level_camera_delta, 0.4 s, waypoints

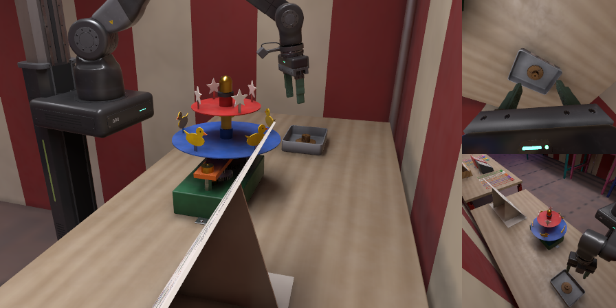R 189 272 1130, 13 99 4, -26 0 97, 70. Base. Camera 426, 0 38 93, 100 1 0

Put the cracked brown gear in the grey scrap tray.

done
